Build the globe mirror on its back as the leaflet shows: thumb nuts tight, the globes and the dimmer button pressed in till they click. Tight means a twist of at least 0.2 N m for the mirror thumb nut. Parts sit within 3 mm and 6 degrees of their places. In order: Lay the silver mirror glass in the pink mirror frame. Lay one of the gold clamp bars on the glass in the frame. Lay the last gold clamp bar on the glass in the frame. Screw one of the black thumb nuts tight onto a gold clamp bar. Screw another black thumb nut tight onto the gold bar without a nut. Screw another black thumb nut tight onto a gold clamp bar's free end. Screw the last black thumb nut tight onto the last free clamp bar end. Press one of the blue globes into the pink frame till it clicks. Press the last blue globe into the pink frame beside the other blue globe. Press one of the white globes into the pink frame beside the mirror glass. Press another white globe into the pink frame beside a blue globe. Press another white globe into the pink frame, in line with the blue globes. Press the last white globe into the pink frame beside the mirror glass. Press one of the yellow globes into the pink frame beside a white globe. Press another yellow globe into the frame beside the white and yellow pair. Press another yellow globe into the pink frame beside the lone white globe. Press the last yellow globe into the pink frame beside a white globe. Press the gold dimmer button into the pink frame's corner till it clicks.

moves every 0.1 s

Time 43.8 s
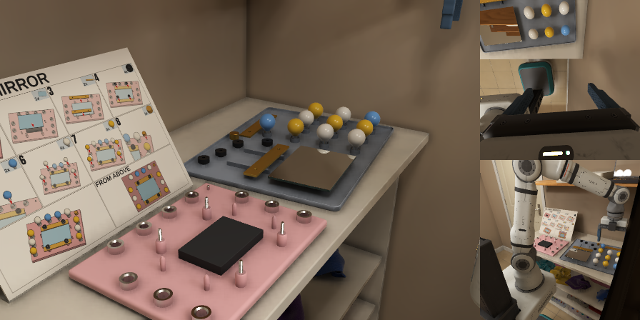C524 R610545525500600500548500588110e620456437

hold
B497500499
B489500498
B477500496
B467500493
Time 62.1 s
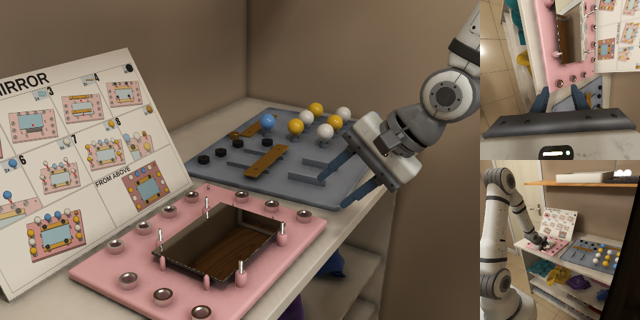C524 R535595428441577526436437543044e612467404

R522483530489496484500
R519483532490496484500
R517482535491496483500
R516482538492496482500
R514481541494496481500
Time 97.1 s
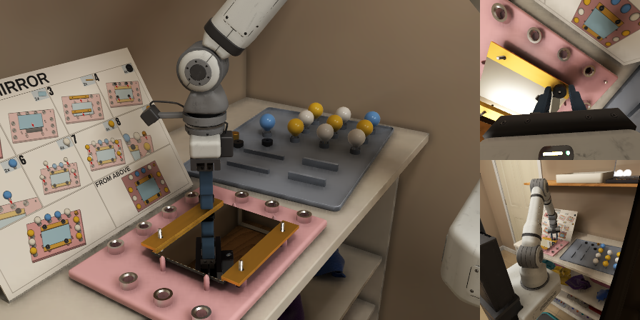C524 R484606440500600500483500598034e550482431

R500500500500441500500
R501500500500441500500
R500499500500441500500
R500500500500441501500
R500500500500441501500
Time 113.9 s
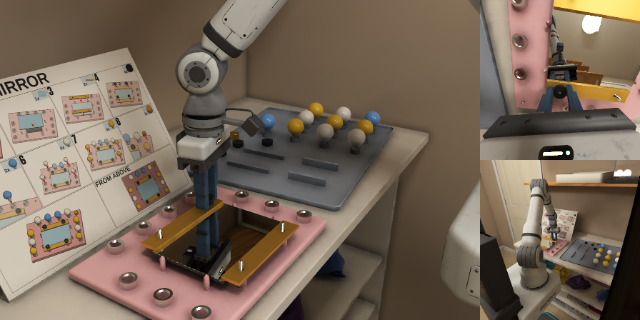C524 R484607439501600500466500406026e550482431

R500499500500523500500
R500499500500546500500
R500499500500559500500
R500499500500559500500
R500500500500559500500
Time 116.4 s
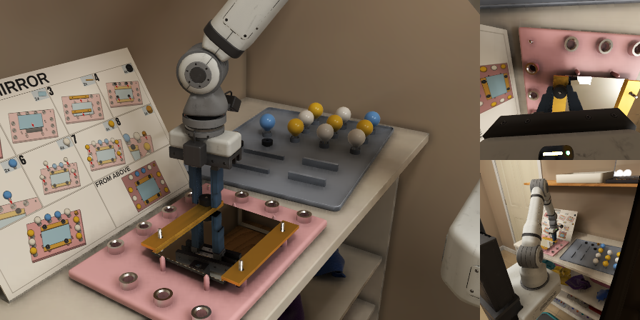C524 R484607439500600500591500459026e550482431

R500500500499560500500
R500500500499560500500
R500500500500556500515
R500500500500536499508
hold
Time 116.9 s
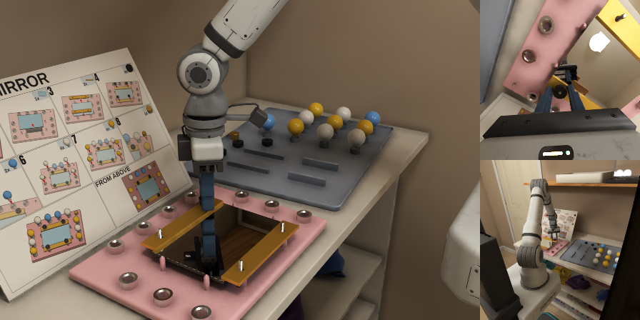C524 R484607439500600500511500401035e550482431

hold
R500500500500500500500
hold
hold
R501499500500478500500
R501499500500455500500
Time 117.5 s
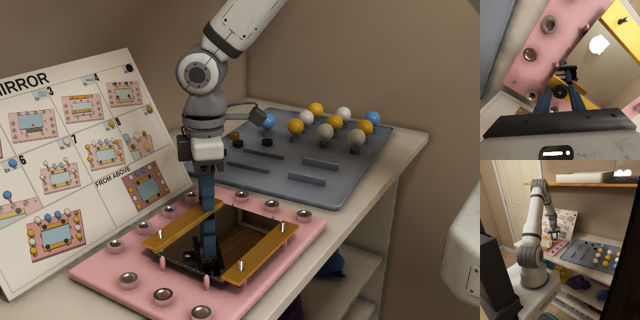C524 R484607439501600500519500402034e550483431

R500499500500444500500
R500500500500443500500
R500500500500443500500
R500500500500443500500
R500500500499443500500
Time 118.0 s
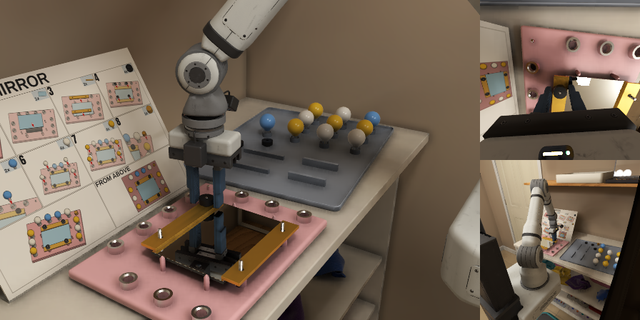C524 R484607440501600500596499472034e550483431

R500500499499443500500
R500500500500443501500
R500499500500443501500
R501499500500443500500
R500500500500443500500
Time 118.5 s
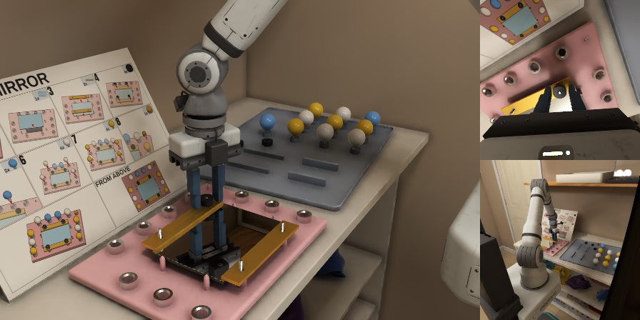C524 R484607439500600500581500558034e550482431

R500500500500443500500
R500500500500443500500
R500500500500443500500
R500500500500443500500
R500500500500443500500
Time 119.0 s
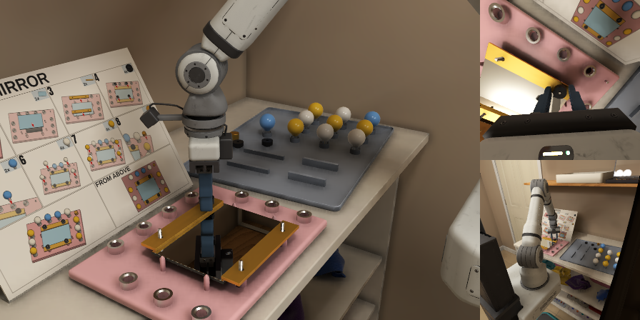C524 R484607439501600500485500599034e550483431

R500499500500443500500
R501500500500443501500
R500500500500444501500
R501500500500444500500
R500499500500443500500
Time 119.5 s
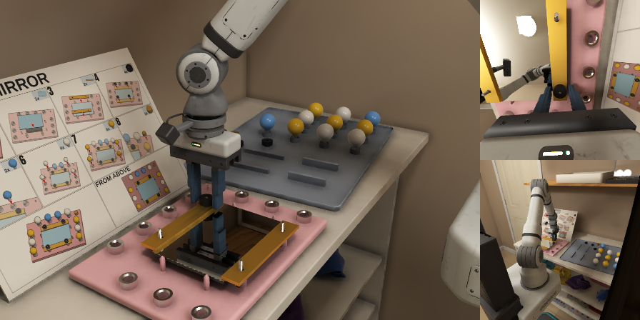C524 R484607439501600500409501541034e550482431

R500500500500443500500
R500499500500443501500
R500500500500443501500
R500500500500443500500
R500500500500443500500
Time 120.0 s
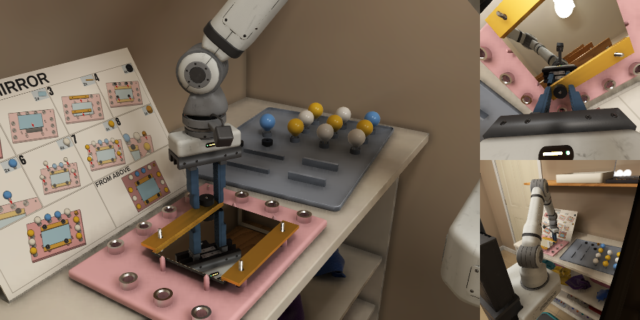C524 R484607439501600500417500445034e550483431

R500500500500447500500
R501499500500465501500
hold
R500500500500498500500
R499500500500500500466
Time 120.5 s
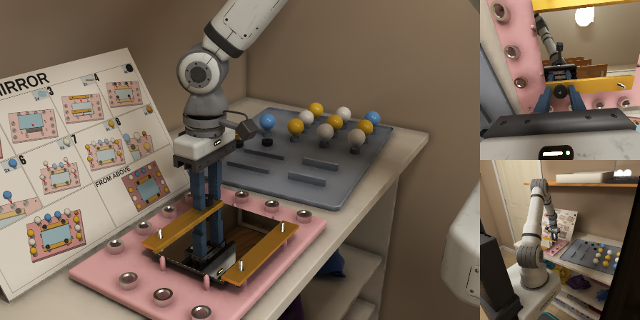C524 R484607439500600500446500416034e550482431

hold
hold
hold
R501500500
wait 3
R501500500500522499500
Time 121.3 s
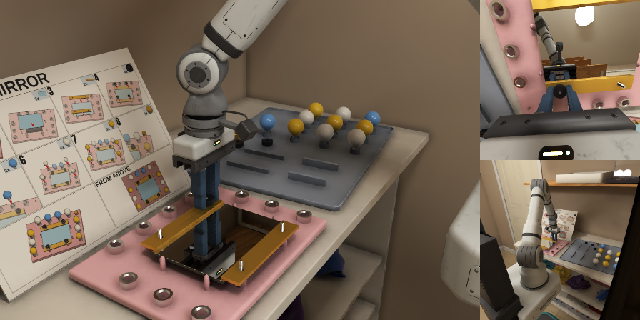C524 R484607439500600500446500416025e550482431

R501500500500544499500
R501500500500556500500
R501500500500556500500
R501500500500556499500
R501500500500556499500
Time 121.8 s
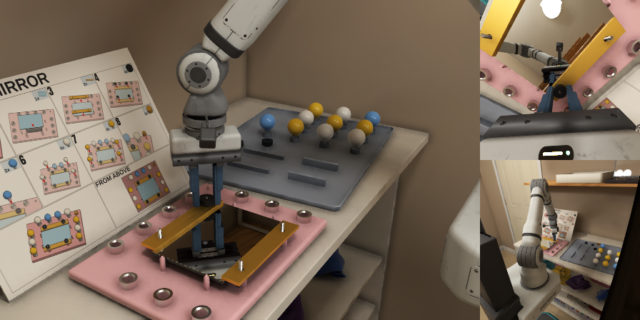C524 R484607439500600500401500489025e550482431

R500500500500556499500
R500500500500556499500
R500500500500557499500
R500500500500557499500
R500500500500556500500
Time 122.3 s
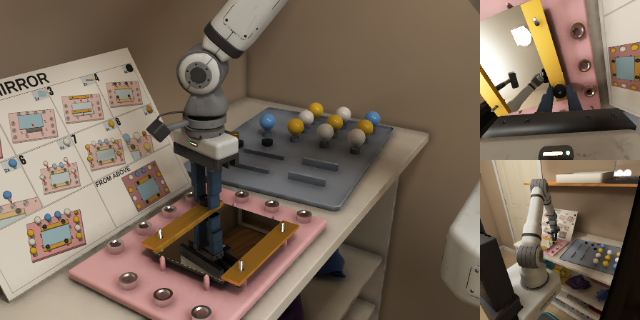C524 R484607439500600500436500577025e550482431

R500500500499556500500
R500500500499556500500
R500500500500556500500
R500500500500556500500
R500500500499557500500
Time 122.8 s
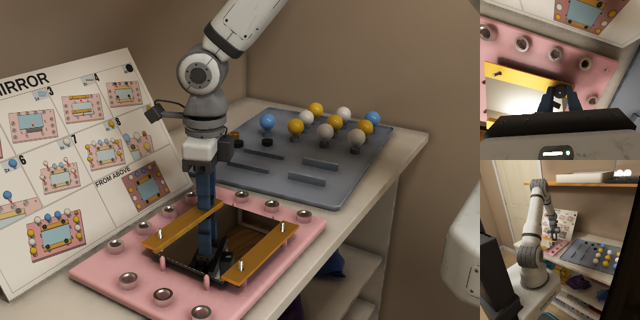C524 R484607439500600500529500596025e550482431

R500500500499557500500
R500500500499554500500
R500500500499544500500
R500500500500532500500
R500500501500526500500
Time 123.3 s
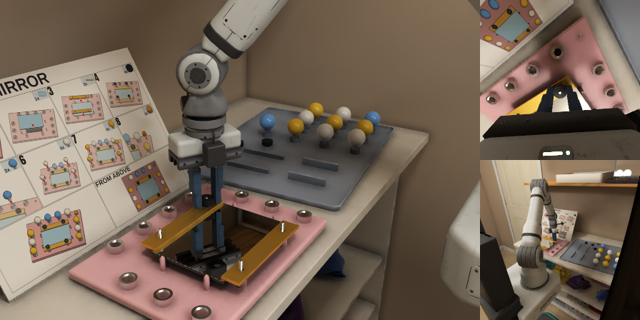C524 R484607439500600500590500543025e550482431

R500500501500524500500
R500500501500524500500
R500500501500524500500
R500500501500524500500
R500500501500525500500
